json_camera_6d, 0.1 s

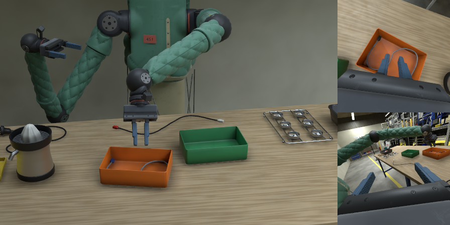R -419 -261 2122, 92 22 -33, -39 41 -82, 110. L -92 97 1634, 4 97 -22, -99 1 -13, 25. Camera 886, -1 -91 -42
{"right": {"position": [-0.419, -0.261, 2.122], "rotation": [0.041, -0.885, -0.464, -0.394, 0.412, -0.822], "gripper": 0.110}, "left": {"position": [-0.092, 0.097, 1.634], "rotation": [0.119, -0.224, -0.967, -0.992, 0.012, -0.125], "gripper": 0.025}}

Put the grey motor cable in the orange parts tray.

{"right": {"position": [-0.418, -0.262, 2.122], "rotation": [0.042, -0.885, -0.463, -0.394, 0.411, -0.822], "gripper": 0.110}, "left": {"position": [-0.092, 0.052, 1.641], "rotation": [-0.018, -0.248, -0.969, -0.999, -0.022, 0.024], "gripper": 0.025}}
